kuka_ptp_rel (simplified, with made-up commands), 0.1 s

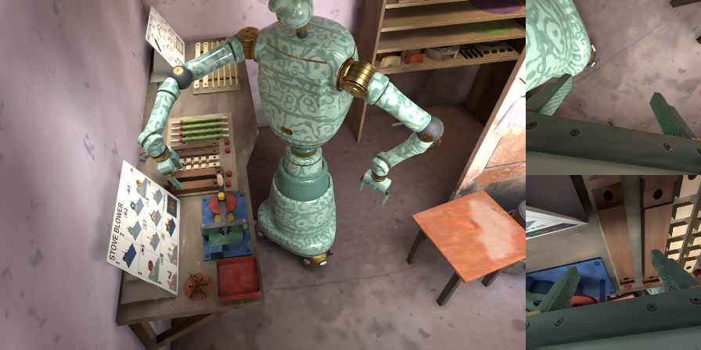R joints 86 30 -103 53 -96 93 38, 551 -244 913, -21 23 -95, -73 -69 0, 100. L joints -24 62 -67 97 -14 -36 103, -22 362 636, 6 -4 -100, 8 100 -4, 110. Torso joints 377. Base. Camera 1162 678 2020, -53 -43 -73, -59 81 -4

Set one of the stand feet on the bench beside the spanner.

R: PTP_REL {A1 -0.88, A2 0.99, A3 0.22, A4 2.90, A5 -0.40, A6 -1.79, A7 2.50}
R: GRIP(60.0)
